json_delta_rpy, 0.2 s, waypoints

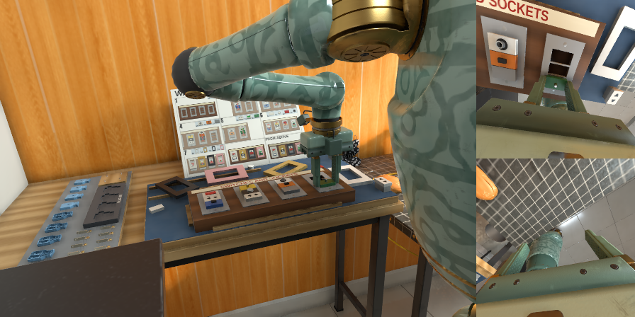R 465 -242 113, 0 0 -100, 0 -100 0, 110. L 311 253 68, 1 0 -100, 34 -94 1, 38. Base. Camera -437 348 408, 93 14 -34, 12 -99 -8

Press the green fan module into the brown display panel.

{"right": {"position": {"x": 0.4, "y": -0.5, "z": -0.9}}, "left": {"position": {"x": 0.3, "y": 0.1, "z": -0.4}, "rotation": {"roll": 0.3, "pitch": 0.6, "yaw": 0.0}, "grip": 0.43}, "base": {"forward": 0.2, "left": 0.2, "turn_left": 0.0}}
